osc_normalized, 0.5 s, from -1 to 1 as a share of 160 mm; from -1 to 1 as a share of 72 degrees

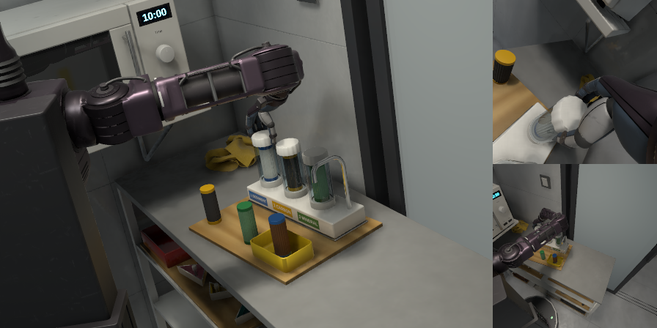R 464 -405 179, -1 -1 -100, 72 70 -1, 50, tips 13 9 105, 18 72 105, 3 71 105, -11 65 102, -23 67 92. Base. Camera -1150 -491 845, 91 8 -41, 0 -98 -18

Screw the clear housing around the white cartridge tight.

[-0.003, 0.002, -0.002, -0.005, 0.001, -0.558, 0.11, 0.006, -0.013, 0.000, -0.001, 0.002, 0.001, 0.006, 0.001, 0.001, 0.000, 0.000, 0.000, 0.000, 0.000, 0.000, 0.000, 0.000, 0.000]
